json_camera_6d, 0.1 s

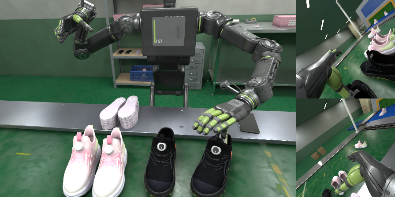R -280 -256 764, 47 71 -52, -87 29 -40, 96, tips 15 -12 123, 21 106 124, 4 106 125, -13 107 122, -28 104 102. L 180 113 581, -45 89 10, 68 27 68, 96, tips 15 36 106, 21 -130 107, 4 -130 108, -13 -131 104, -30 -122 87. Camera 513, -3 -89 -46
{"right": {"position": [-0.280, -0.256, 0.764], "rotation": [0.133, -0.638, -0.758, -0.870, 0.291, -0.397], "gripper": 0.096, "thumb": [0.015, -0.012, 0.123], "index": [0.021, 0.106, 0.124], "middle": [0.004, 0.106, 0.125], "ring": [-0.013, 0.107, 0.122], "little": [-0.028, 0.104, 0.102]}, "left": {"position": [0.180, 0.113, 0.581], "rotation": [-0.575, -0.369, 0.730, 0.685, 0.271, 0.677], "gripper": 0.096, "thumb": [0.015, 0.036, 0.106], "index": [0.021, -0.130, 0.107], "middle": [0.004, -0.130, 0.108], "ring": [-0.013, -0.131, 0.104], "little": [-0.030, -0.122, 0.087]}}

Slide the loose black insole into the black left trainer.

{"right": {"position": [-0.280, -0.257, 0.764], "rotation": [0.134, -0.639, -0.757, -0.871, 0.289, -0.398], "gripper": 0.096, "thumb": [0.015, -0.012, 0.123], "index": [0.021, 0.106, 0.124], "middle": [0.004, 0.106, 0.125], "ring": [-0.013, 0.107, 0.122], "little": [-0.028, 0.104, 0.102]}, "left": {"position": [0.180, 0.116, 0.582], "rotation": [-0.576, -0.368, 0.730, 0.685, 0.270, 0.676], "gripper": 0.096, "thumb": [0.015, 0.036, 0.107], "index": [0.021, -0.130, 0.107], "middle": [0.004, -0.131, 0.108], "ring": [-0.013, -0.131, 0.104], "little": [-0.031, -0.124, 0.084]}}
